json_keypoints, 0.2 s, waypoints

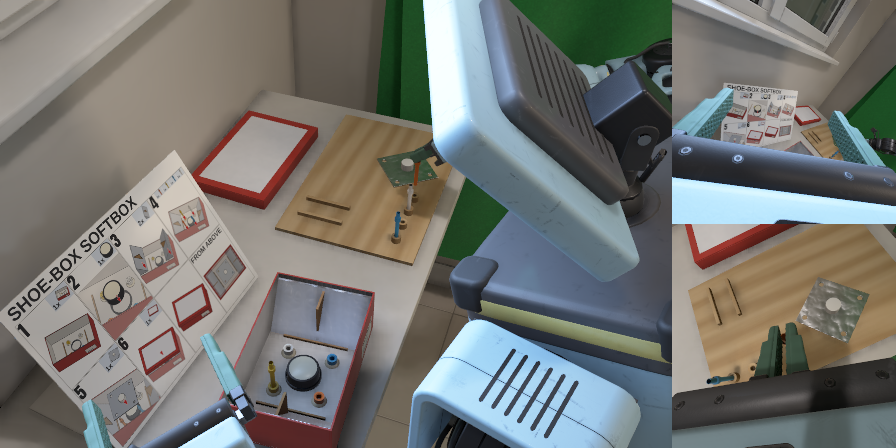R 515 -402 138, 70 1 -71, 2 -100 0, 6. L 332 423 472, 89 -45 -7, -43 -87 24, 110. Base. Camera -24 625 1027, 43 -59 -69, -81 -59 0
{"right": {"points": [430.8, -403.3, 223.4, 514.6, -388.3, 137.7, 515.2, -414.7, 137.8]}, "left": {"points": [225.6, 477.5, 479.7, 304.3, 366.3, 487.2, 360.0, 479.7, 456.4]}, "base": [0.0, 0.0, 0.000]}

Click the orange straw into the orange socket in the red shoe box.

{"right": {"points": [426.4, -377.8, 265.8, 509.2, -366.4, 179.0, 509.6, -386.8, 179.2]}, "left": {"points": [224.9, 476.6, 480.5, 304.0, 365.6, 487.6, 359.2, 479.2, 456.7]}, "base": [0.0, 0.2, 0.000]}
